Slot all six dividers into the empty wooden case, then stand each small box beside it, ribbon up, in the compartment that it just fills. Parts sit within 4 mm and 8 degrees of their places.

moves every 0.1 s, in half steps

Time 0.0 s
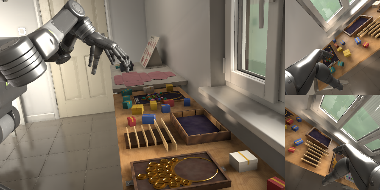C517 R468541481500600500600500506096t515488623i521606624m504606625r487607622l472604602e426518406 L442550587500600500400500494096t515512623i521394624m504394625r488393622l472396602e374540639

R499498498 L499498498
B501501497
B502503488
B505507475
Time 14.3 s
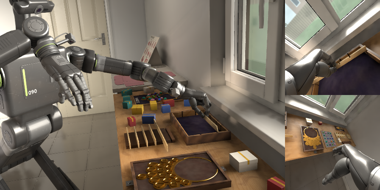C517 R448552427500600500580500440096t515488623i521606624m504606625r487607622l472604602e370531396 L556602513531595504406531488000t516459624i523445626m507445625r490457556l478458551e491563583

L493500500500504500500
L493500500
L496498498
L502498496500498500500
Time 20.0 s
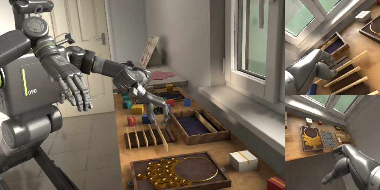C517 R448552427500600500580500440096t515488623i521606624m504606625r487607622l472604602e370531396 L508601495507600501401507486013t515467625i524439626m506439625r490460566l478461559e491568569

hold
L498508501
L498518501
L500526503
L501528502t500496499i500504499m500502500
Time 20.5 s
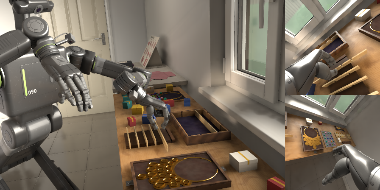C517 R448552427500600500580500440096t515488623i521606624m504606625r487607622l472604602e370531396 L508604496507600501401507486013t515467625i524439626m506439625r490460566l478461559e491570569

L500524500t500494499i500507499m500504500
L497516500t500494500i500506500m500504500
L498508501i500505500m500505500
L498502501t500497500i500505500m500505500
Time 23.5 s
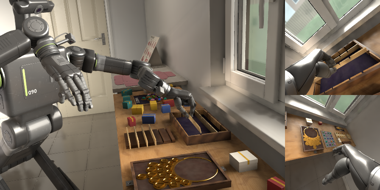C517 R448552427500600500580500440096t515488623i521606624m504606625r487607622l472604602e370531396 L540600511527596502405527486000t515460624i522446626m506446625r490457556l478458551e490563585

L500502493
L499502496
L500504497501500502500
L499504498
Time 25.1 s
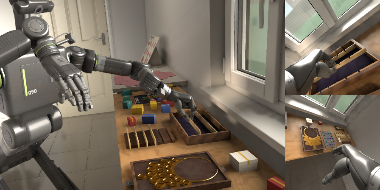C517 R448552427500600500580500440096t515488623i521606624m504606625r487607622l472604602e370531396 L540603510524597499404524486000t515459624i522446626m505446625r490457556l478458551e490564585

L501498502497500520500
L506498501497500522500
L511498502498500521500
L513498500499500518500
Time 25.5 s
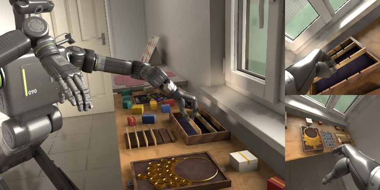C517 R448552427500600500580500440096t515488623i521606624m504606625r487607622l472604602e370531396 L541603510510600498401509486000t515460624i522446626m505446625r490457556l478458551e491563585

L508498501
L501498502
L497498502
L494498502t502479491i498514494m500510494l501500500
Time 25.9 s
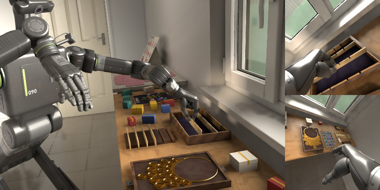C517 R448552427500600500580500440096t515488623i521606624m504606625r487607622l472604602e370531396 L542604510507600498401506486000t515460624i522446626m506446625r490457556l478458551e491562584

hold
hold
hold
L497500500
L497504500
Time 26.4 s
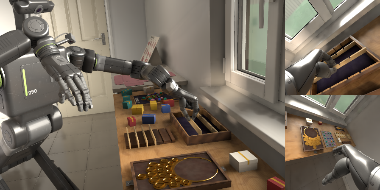C517 R448552427500600500580500440096t515488623i521606624m504606625r487607622l472604602e370531396 L541604510507600498401506486000t515460624i523446626m507446625r490457556l478458551e491563584

L497508500e500498500
L497510500e500498500
L497510500
L497510500
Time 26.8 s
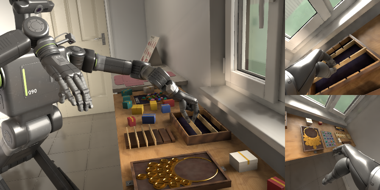C517 R448552427500600500580500440096t515488623i521606624m504606625r487607622l472604602e370531396 L541606510507600498401506486000t515460624i523446626m507446625r490457556l478458551e491562584

L497508500
L497506500
L497504500
hold
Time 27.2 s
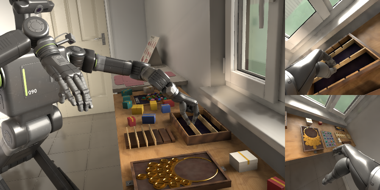C517 R448552427500600500580500440096t515488623i521606624m504606625r487607622l472604602e370531396 L541608510507600498401506486000t515460624i523446626m507446625r490457556l478458551e490563584

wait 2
L498496501t501489496i499507497m499505497
Lt500501500i500501500m500501500
L497494500i500499500m500499500
L497494500t500501500i499498500m500498500
L497492500t500501500i499498500m500498500
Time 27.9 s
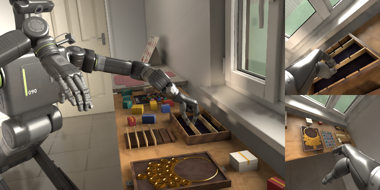C517 R448552427500600500580500440096t515488623i521606624m504606625r487607622l472604602e370531396 L541608510507600498401506486003t515462625i523444626m506444625r490457556l478458551e490563584

L497486500t500502500i500498500m500498500
L498466501t500505500i500495500m500495500r500501504l501502502
L493446500m500496500l500501503
L466434488i501497500r500502507l500502506
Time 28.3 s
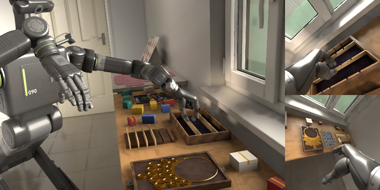C517 R448552427500600500580500440096t515488623i521606624m504606625r487607622l472604602e370531396 L541602510507600497401506486011t515466625i523440626m506440625r490458559l479459553e491561584

L434438474l500501504
L401460461503500500500r500499503e509496466
L383484453r500500502l500500502e510508453
L377500452504500502500r500500502e508516440
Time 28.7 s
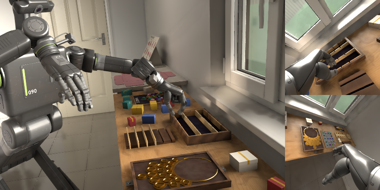C517 R448552427500600500580500440096t515488623i521606624m504606625r487607622l472604602e370531396 L527594505507600498401507486013t515467624i524439626m506439625r490459563l478460557e493561579

L381506454504500502500r500501502e510504436
L403512463503500500500l501500501e510486443
L424522472r500501501l501500501e507488452
L452526483503500500500e502496469
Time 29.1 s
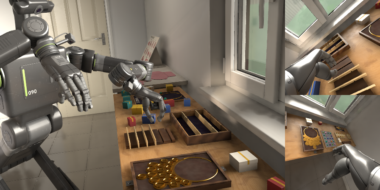C517 R448552427500600500580500440096t515488623i521606624m504606625r487607622l472604602e371531396 L503596495507600500401507486013t515467624i524439626m506439625r490460566l479461559e494560568

L477524492e501500484
L492518499e501496494
L496514501e503492500
hold
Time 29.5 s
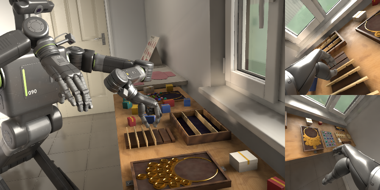C517 R448552427500600500580500440096t515488623i521606624m504606625r487607622l472604602e371531396 L500601494507600501401507486013t515467624i524439626m506439625r490460566l479460559e495559566

hold
hold
L498508501
L498518501e500496500
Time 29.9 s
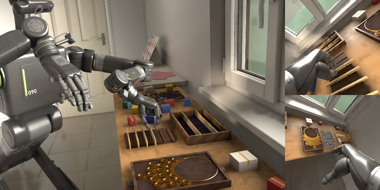C517 R448552427500600500580500440096t515488623i521606624m504606625r487607622l472604602e370531396 L500602494507600501401507486013t515467624i524439626m506439625r490460566l479460559e495559566

L498528501e503492500
L498528501t500497500i500505499m500503500e502496499
L498524501t500495500i500507499m500505500
L498514501t500495500m500505500
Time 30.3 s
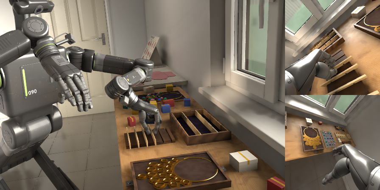C517 R448552427500600500580500440096t515488623i521606624m504606625r487607622l472604602e371531396 L500608494507600501401507486005t515464625i524444625m506442625r490460566l479460559e495559566

L498506501t500495500i500505500m500505500
Lt500495500m500505500
Lt500499500i499500500m500503500
Lt501491497i498504498m499503498r500500499
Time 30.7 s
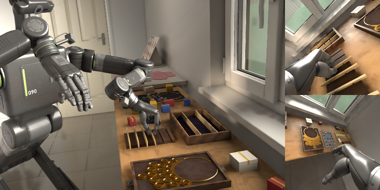C517 R448552427500600500580500440096t515488623i521606624m504606625r487607622l472604602e371531396 L500608494507600501401507486002t515462625i524445626m507446626r490460566l479460559e495559566

Lt502482492i498508496m499507495r500500497l500500498
L498488501t503476489i498511495m499510494
L498468501t502478490r500500497l501500497e505480496
L505444506498492501500t502479491i497511496r500500497e510452497
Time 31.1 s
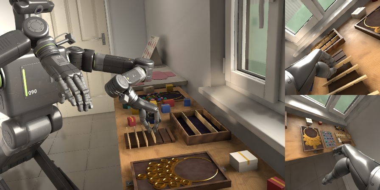C517 R448552427500600500580500440096t515488623i521606624m504606625r487607622l472604602e371531396 L500605495507600501401507486000t515460624i524446625m506446625r490460563l479460556e495558566

L518422517500478503500r500500497l501499498e514420499
L538428534498460504500r500500497l500500498e510414507
L558458552498440507500e506428515
L571490562496428511500r500500497l500500498e502446519
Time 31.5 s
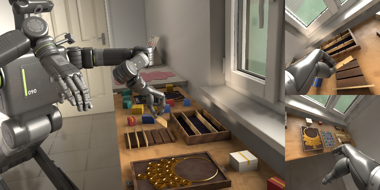C517 R448552427500600500580500440096t515488623i521606624m504606625r487607622l472604602e370531396 L509594502503600501411503455000t515460624i523446625m506446625r491460560l479460554e497543567

L577498567494422509500e500450520
L576496568493422508500e498450517
L573496568493422508500i498512495r499499499l500499498e497456512
L573496568492422506500e496460508
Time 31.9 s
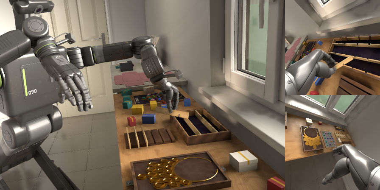C517 R448552427500600500580500440096t515488623i521606624m504606625r487607622l472604602e370531396 L525594516497600495448495415000t515460624i523446625m506446625r490460558l479459552e497533571

L573496568492422503500e498482507
L570498565491426502500i498511495r500499499l500499499e499500508
L564500560491432502500
L554506552493442500500
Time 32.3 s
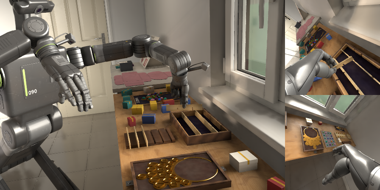C517 R448552427500600500580500440096t515488623i521606624m504606625r487607622l472604602e370531396 L539594528499599488497488401000t515460624i524447625m506446625r490459556l478458551e496531573

L539510539494456499500r500498499
L523516525496472498500
L509516508499486498500
L500516503
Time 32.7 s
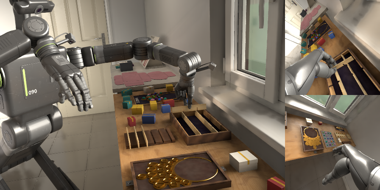C517 R448552428500600500580500440096t515488623i521606624m504606625r487607622l472604602e370531396 L544598532502599486515486402000t515460624i524447625m506446625r490457556l478458551e497534573

L496512498
L497506500
L497502500
L497500500
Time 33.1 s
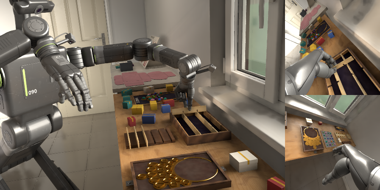C517 R448552427500600500580500440096t515488623i521606624m504606625r487607622l472604602e370531396 L544600532502599486514486402000t515460624i524447625m506446625r490457556l478458551e497535572

L497500500
hold
hold
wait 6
L504498499498498501500
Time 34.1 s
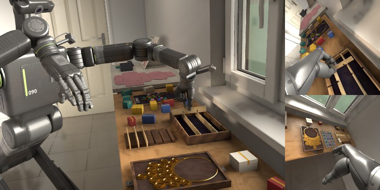C517 R448552427500600500580500440096t515488623i521606624m504606625r487607622l472604602e370531396 L544600532502599486514486402000t515460624i524447625m506446625r490457556l478458551e497535572

L509498498498494504500
L509500498496496505500
L504502499499498506500
L502504499500500503500
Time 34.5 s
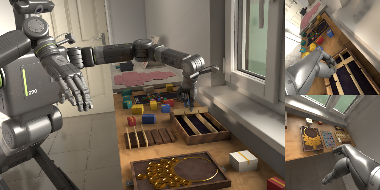C517 R448552427500600500580500440096t515488623i521606624m504606625r487607622l472604602e370531396 L545601532499599485517485403000t515460624i524447625m506446625r490457556l478458551e497536570

L499504498
L497502502500498500500
L496500505
L498500507500496500500
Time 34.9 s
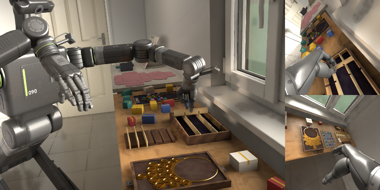C517 R448552427500600500580500440096t515488623i521606624m504606625r487607622l472604602e370531396 L546602532498599485518485403000t515460624i524447625m506446625r490457556l478458551e497537569

L498500504500496500500
L500500500500498500500
L500498497500502500500
L502498496500504497500
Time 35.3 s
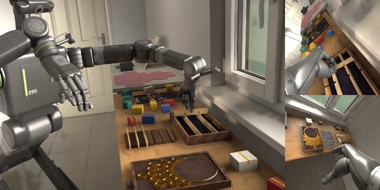C517 R448552427500600500580500440096t515488623i521606624m504606625r487607622l472604602e370531396 L546602532498599485519485403000t515460624i524447625m506446625r490457556l478458551e497537569

L499498496500504493500
L499500498501502492500
L497500502
L495500504507500500500
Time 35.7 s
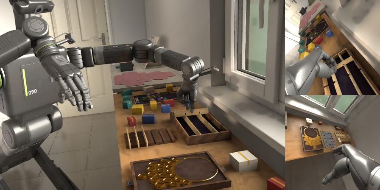C517 R448552427500600500580500440096t515488623i521606624m504606625r487607622l472604602e370531396 L546603532502599485517485403000t515460624i524447625m506446625r490457556l478458551e497537570

L496498501514500502500
L496498495520500503500
L498498491521500502500
L500500487521500502500
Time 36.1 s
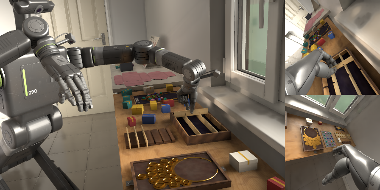C517 R448552427500600500580500440096t515488623i521606624m504606625r487607622l472604602e370531396 L546603532500600497517497402000t515460624i524447625m506446625r490457556l478458551e497538563

L500500487518500501500
L500498490511500502500
L498498497
L496498501
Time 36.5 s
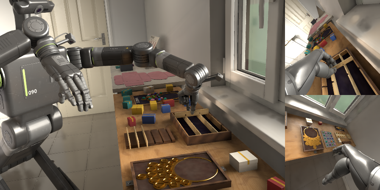C517 R448552427500600500580500440096t515488623i521606624m504606625r487607622l472604602e371531396 L546603530499600506517506402000t515460624i524447625m506446625r490457556l478458551e497539556

L494498505
hold
L497498502
hold
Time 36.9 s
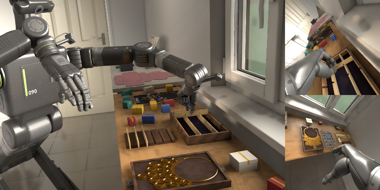C517 R448552427500600500580500440096t515488623i521606624m504606625r487607622l472604602e370531396 L546603531499600506517506402000t515460624i524447625m506446625r490457556l478458551e497539557

hold
L498500501
L498504501
L498504501
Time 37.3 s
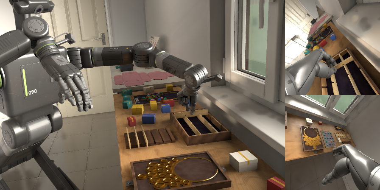C517 R448552427500600500580500440096t515488623i521606624m504606625r487607622l472604602e370531396 L546604531499600506517506402000t515460624i524447625m506446625r490457556l478458551e497540557

L498504501
hold
L497500500
L494500499
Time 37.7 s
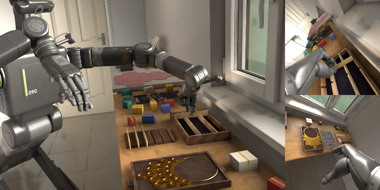C517 R448552427500600500580500440096t515488623i521606624m504606625r487607622l472604602e370531396 L546605531499600506517506402000t515460624i524447625m506446625r490457556l478458551e497540557

L497504500t503480492i497512495
L498506501
L498508501e500500490
L498506501
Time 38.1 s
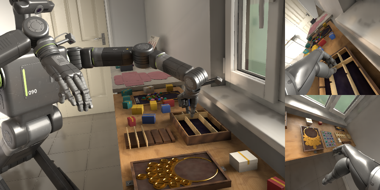C517 R448552427500600500580500440096t515488623i521606624m504606625r487607622l472604602e370531396 L546607531499600506517506402000t515460624i525447625m506446625r490457556l478458551e497541556

L498504501
hold
L497500500
hold
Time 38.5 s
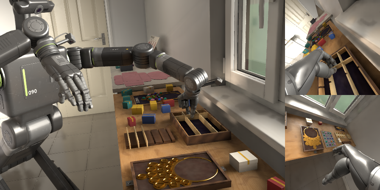C517 R448552427500600500580500440096t515488623i521606624m504606625r487607622l472604602e370531396 L546608531499600506517506402000t515460624i525447625m506446625r490457556l478458551e497541556

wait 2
L498496501t501489497i498506498m499505498
Lt500499500i500501500m500501500
L498494501t500501500i500499500m500499500
Lt500501500i500498500m500498500
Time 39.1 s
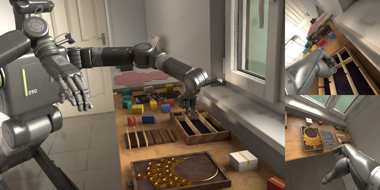C517 R448552427500600500580500440096t515488623i521606624m504606625r487607622l472604602e370531396 L546608531499600506517506402002t515462625i525446625m506445626r490457556l478458551e497541556

L497492500t500501499i500498499m500498499
L497486500t500502499i500497499m500497499
L497462500t500505500i500495500m500496500r500501504l500501503
L493440498500504500500t500504500e500462507
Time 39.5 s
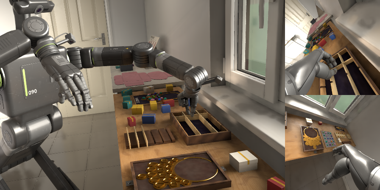C517 R448552427500600500580500440096t515488623i521606624m504606625r487607622l472604602e370531396 L546605531499600506517506402007t515464624i525443625m506442625r490457557l478458551e497539556

L468432481500524500500i499497501r500502507l501502506e498440521
L440440460502548499500m500499500l500501503e494428529
L417462445502568499500m500499500r500500503l500500503e495442526
L408486439501576502500r500500502l500500502e495460516
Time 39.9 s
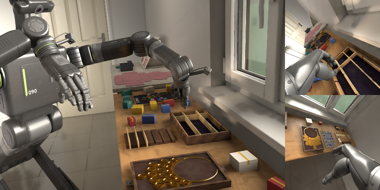C517 R448552428500600500580500440096t515488623i521606624m504606625r487607622l472604602e370531396 L536593524502600506488506401012t515467624i524440626m506440625r490459563l478460556e496526562

L404498434501580502500r500500502e496476508
L404498434501580502500e496478498
L404498434500582500500r500500502l500500501e496478491
L404498434500582500500
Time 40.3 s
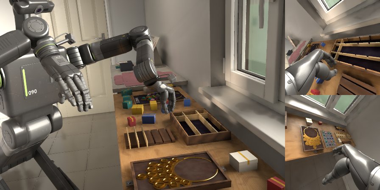C517 R448552427499600500580501440096t515488623i521606624m504606625r487607622l472604602e371532396 L517593510505600505436507424013t515467624i524440626m506439625r490459565l478460558e495521562

L404500434501580502500
L408502436501578502500
L419512448500568500500l501501501e496494471
L433522457498554501500
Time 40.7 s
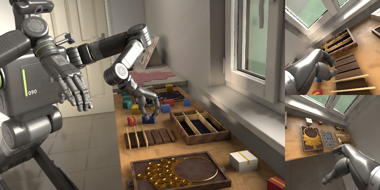C517 R448552427500600500580500440096t515488623i521606624m504606625r487607622l472604602e371531396 L499595498507600503405508468013t515467624i524440626m506439625r490459566l478460559e495519557

L457528472498536501500e502518483
L478530487500520500500e506528491
L492522496
L497512500498502501500
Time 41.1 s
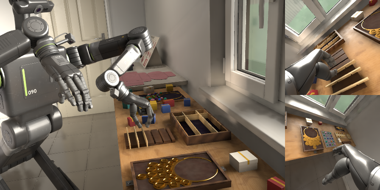C517 R448552427500600500580500440096t515488623i521606624m504606625r487607622l472604602e370531396 L493600493508600501401508486013t515467624i524440626m506439625r490459566l479461560e495523554

L498504501
hold
hold
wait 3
L501498502
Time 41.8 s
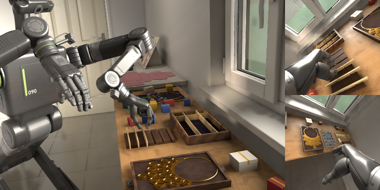C517 R448552427500600500580500440096t515488623i521606624m504606625r487607622l472604602e370531396 L493601493507600501401507486013t515467624i524440626m506439625r490459566l479461560e495523554

hold
hold
hold
L498508501
L498518501
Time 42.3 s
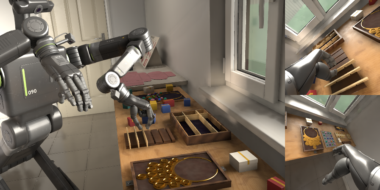C517 R448552427500600500580500440096t515488623i521606624m504606625r487607622l472604602e370531396 L493602494507600501401507486013t515467624i524440626m506439625r490459566l479461560e495524554

L498528501
L500530500t500498500i500503500m500503500
L500524500t500496500i500506500m500505500
L498516501
